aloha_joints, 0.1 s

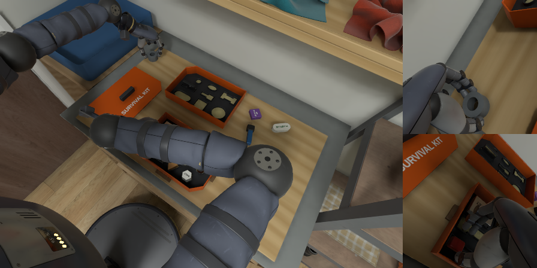R joints 86 8 -101 116 54 -91 108, 394 61 62, -14 -2 -99, 99 3 -14, 36, tips 15 16 125, 24 67 126, 7 66 126, -10 42 58, -22 41 52. L joints 73 36 -74 41 99 -52 -38, 725 329 34, 0 0 -100, -83 56 0, 37, tips 15 -19 124, 24 -71 126, 6 -70 125, -10 -40 66, -22 -40 59. Torso joints 647. Base. Camera 254 -207 642, 40 22 -89, 56 -83 4
[1.270, 0.623, -1.291, 0.714, 1.725, -0.910, -0.671, 0.38, 0.015, -0.019, 0.124, 0.024, -0.071, 0.126, 0.006, -0.070, 0.125, -0.010, -0.040, 0.066, -0.022, -0.040, 0.059, 1.493, 0.136, -1.761, 2.018, 0.935, -1.591, 1.893, 0.37, 0.015, 0.016, 0.125, 0.024, 0.067, 0.126, 0.007, 0.066, 0.126, -0.010, 0.042, 0.058, -0.022, 0.041, 0.052, 0.647, 0.000, 0.000, 0.000]

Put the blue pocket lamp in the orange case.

[1.274, 0.625, -1.292, 0.720, 1.722, -0.912, -0.665, 0.21, 0.016, -0.027, 0.123, 0.023, -0.068, 0.125, 0.006, -0.068, 0.124, -0.010, -0.040, 0.063, -0.021, -0.040, 0.057, 1.545, 0.180, -1.714, 2.049, 0.990, -1.580, 1.812, 0.43, 0.015, 0.019, 0.124, 0.024, 0.073, 0.125, 0.006, 0.074, 0.126, -0.010, 0.041, 0.064, -0.021, 0.040, 0.057, 0.649, 0.000, 0.000, 0.000]
